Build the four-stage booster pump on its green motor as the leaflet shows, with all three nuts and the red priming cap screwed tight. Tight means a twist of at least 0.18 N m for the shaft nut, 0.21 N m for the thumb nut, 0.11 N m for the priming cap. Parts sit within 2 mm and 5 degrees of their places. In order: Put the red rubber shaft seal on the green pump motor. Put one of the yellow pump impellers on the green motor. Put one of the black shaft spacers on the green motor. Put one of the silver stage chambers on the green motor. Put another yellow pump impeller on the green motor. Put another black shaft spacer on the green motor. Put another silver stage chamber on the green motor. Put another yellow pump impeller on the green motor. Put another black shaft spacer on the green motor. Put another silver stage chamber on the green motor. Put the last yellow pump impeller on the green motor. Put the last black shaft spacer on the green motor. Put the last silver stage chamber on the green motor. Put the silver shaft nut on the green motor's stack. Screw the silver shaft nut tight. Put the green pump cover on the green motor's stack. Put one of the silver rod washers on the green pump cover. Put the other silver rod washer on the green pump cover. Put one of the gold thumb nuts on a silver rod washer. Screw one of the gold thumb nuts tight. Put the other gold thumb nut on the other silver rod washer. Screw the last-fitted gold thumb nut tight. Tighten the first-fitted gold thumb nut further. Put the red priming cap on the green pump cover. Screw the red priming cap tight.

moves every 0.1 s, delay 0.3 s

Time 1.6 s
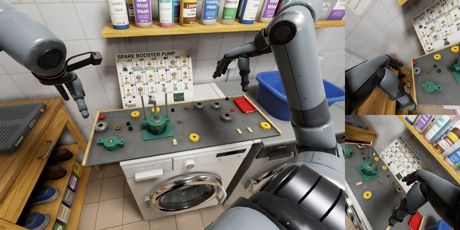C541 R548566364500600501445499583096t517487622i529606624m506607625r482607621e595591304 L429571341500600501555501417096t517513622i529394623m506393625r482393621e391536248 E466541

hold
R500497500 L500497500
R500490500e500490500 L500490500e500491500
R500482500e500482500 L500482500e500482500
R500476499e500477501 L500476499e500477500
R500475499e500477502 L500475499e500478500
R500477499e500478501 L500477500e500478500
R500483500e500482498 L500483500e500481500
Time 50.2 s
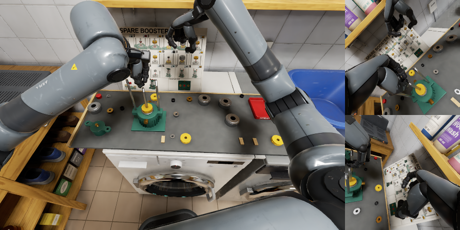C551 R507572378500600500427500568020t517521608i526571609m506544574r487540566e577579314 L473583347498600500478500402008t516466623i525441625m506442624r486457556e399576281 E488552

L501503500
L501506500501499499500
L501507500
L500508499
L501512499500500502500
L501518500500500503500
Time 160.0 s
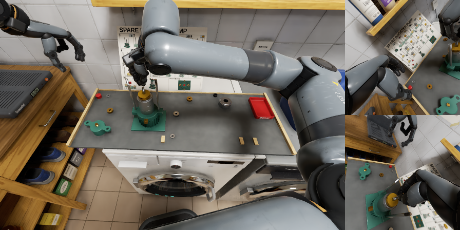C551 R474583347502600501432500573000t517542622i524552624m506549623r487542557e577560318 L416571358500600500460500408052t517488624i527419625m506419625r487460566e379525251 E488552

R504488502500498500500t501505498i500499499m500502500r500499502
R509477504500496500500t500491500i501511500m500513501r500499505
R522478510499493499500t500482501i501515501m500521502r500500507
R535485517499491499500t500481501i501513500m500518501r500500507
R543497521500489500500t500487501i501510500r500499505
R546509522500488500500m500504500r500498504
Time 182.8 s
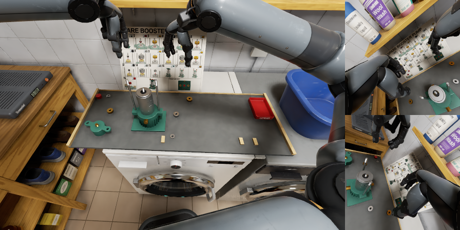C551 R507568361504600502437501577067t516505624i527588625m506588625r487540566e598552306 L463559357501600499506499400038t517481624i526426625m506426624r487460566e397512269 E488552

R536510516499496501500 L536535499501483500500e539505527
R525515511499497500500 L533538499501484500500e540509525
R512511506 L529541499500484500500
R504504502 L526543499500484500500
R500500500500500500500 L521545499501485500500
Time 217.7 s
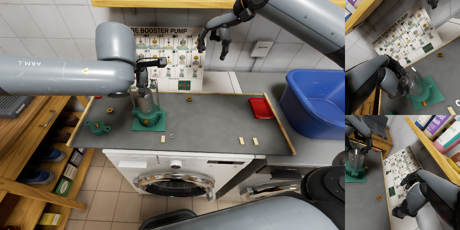C551 R534572374501600500427500568067t516505624i527588625m506589625r487541567e609551294 L474589347501600500516500401031t516477623i526430625m506429625r487460567e395530279 E488552

hold
hold
Lt501496500i500504500m500505500
Lt501495500i499505500m500506500
Li499505500m500506500
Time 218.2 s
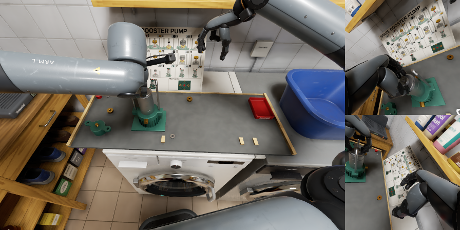C551 R534572374501600500427500568067t516505624i527588625m506589625r487541567e609551294 L474589347500600501529501404031t516477623i526430625m506429625r487460567e399530282 E488552

Lt500496500i499506500m500506500
Lt500497500i499506500m500506500
Lt500501500i500501500m500506500
Lt500495499i500504499m500503499r500500499
Lt501488497i499507498m500505497r500500497
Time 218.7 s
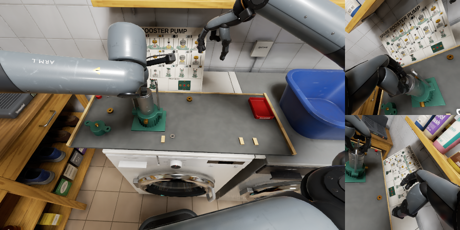C551 R534572374501600500427500568067t516505624i527588625m506589625r487541567e609551294 L473589347500600501529501404020t517472624i525435625m506437625r487460567e399530282 E488552

Lt502481494i499510496m500507495
Lt501486496i499508497m500506496r500500497
L500500499500502500500t501489497i499507498m500505498r500500497
L500500500500508500500m500506498r500500497
L500500500500519499500t502489497r500500497
L500500499499535499500t502488497r500500497e478502480
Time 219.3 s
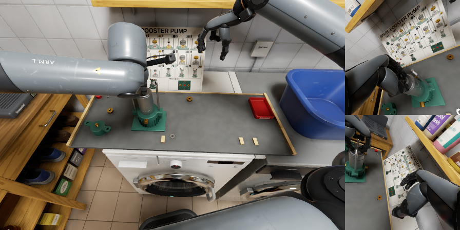C551 R534572374501600500427500568067t516505624i527588625m506589625r487541567e609551294 L473589347500600501528501404016t517470623i525436625m506438624r487460563e398530282 E488552

L500501499499548500500
L500501499500550500500t501486496i499509497m500507497r500499498
L500500499500548499500t501484495i499510497m500508497r500499498
L500500499500546499500
L499501499500544499500r500499499
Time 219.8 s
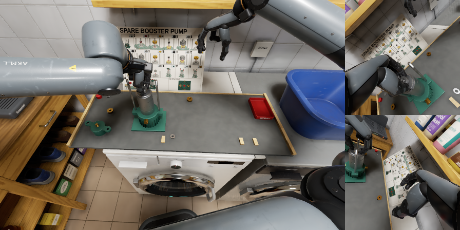C551 R534572374501600500427500568067t516505624i527588625m506589625r487541567e609551294 L473589347499600500470499404016t518470623i525436625m506438625r487460559e391532275 E488552

L500500499500535499500
L500500499500518499500
hold
hold
Lt500488496i499508497m500506497r500499499
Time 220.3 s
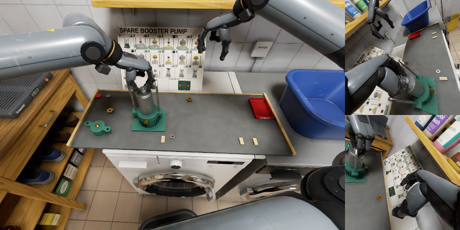C551 R534572374501600500427500568067t516505624i527588625m506589625r487541567e609551294 L473589347501600500414500450016t518470623i525437625m506439625r487458557e388535273 E488552

Lt500495499i500503499m500502499r500499500
Lt500501500i500499500m500499500r500501500
Li500499500m500499500r500501501
Lt500502500i500498500m500498500
Lt500502500i500498500m500498500
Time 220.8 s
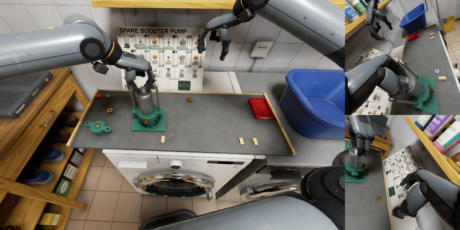C551 R534572374501600500427500568067t516505624i527588625m506589625r487541567e609551294 L473589347501600500413501451017t517471623i525436625m506438624r486457557e388536273 E488552

Lt500505500i501494500m500494500r500500501
Lt500505500m500493500r500501504
Lt500503501i500497500r500501505
Lt500501500m500498500r500501506
L500500500500498500500r500500505
L500500500500484501500r500500504
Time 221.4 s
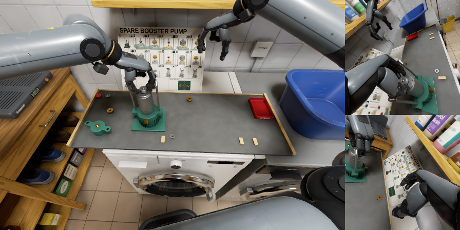C551 R534572374501600500427500568067t516505624i527588625m506589625r487541567e609551294 L473589347501600500413500451030t517477623i526429625m506430625r487459560e388536273 E488552

L500500500500468501500
L501499499500460500500
L501499499500457500500
L501500501501456500500
L501501501501456500500
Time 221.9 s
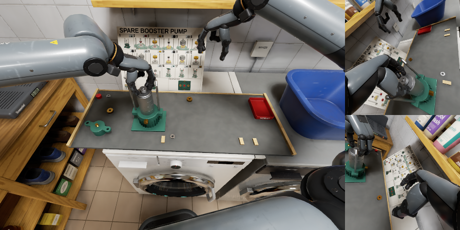C551 R534572374501600500427500568067t516505624i527588625m506589625r487541567e609551294 L473589347500600499433499426031t517477623i526429625m506429625r487460566e388533272 E488552

L501500501500455501500e520495521
L500500501500455501500
L500500500501468501500
hold
hold
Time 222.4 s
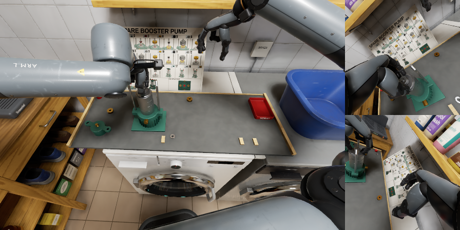C551 R534572374501600500427500568067t516505624i527588625m506589625r487541567e609551294 L473589347501600500509500400031t517477623i526429625m506429625r487460566e393532277 E488552

L499500500
Li500502500m500502500
Lt500496501i499506500m500505500
Lm500505500
Lt499496500i499506500m500505500
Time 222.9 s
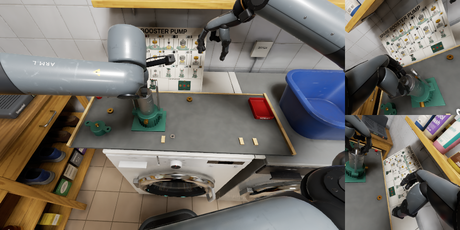C551 R534572374501600500427500568067t516505624i527588625m506589625r487541567e609551294 L474589347501600501529501404031t517477623i526429625m506429625r487460566e398531282 E488552

Lt499495500i499506500m500505500
L499500499500499500500t500494500i499506500m500505500
Lt500500499i500501500m500503500
L500500499499505500500t500494498i500505498m500503498
L500500499499513500500t501487496i499508497m500506497r500500497
